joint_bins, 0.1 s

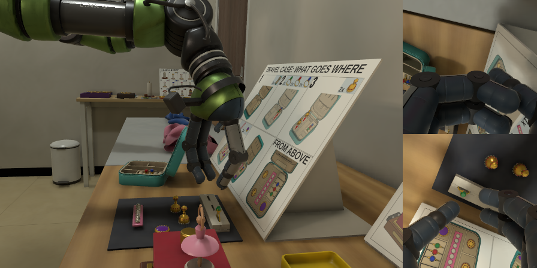R joints -10 19 69 -35 -66 -118, 625 -179 886, 0 0 -100, -72 69 0, 19, tips 0 -19 146, 12 17 147, -12 17 147. L joints -3 17 77 -1 -65 -156, 599 164 907, -17 -24 -96, 93 28 -23, 0, tips 0 28 145, 12 22 98, -12 22 97. Torso joints 762. Base. Camera 633 -632 1040, -6 98 -20, 100 7 3

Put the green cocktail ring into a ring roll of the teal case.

128 129 127 128 129 127 39 128 128 128 128 128 128 128 128 128 128 128 128 128 128 128 1 128 128 128 128 128 128 128 128 128 128 128 128 128
